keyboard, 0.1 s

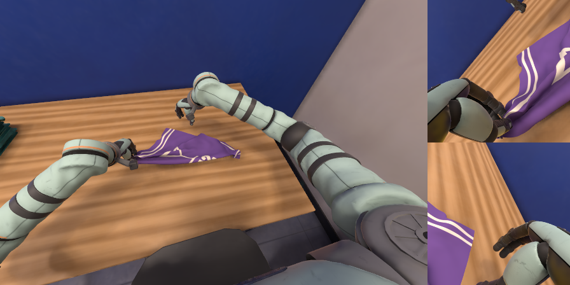R -93 425 428, -2 100 2, -77 -3 63, 46, tips 12 10 104, 18 69 105, 4 69 105. L -261 456 269, -1 100 5, 15 5 -99, 0, tips 15 -37 103, 17 -49 105, 3 -49 105. Base. Head -15 45. Camera 1339, 3 80 60, 100 -4 0

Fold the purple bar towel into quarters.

R> a13 f8 w2 e1 l1
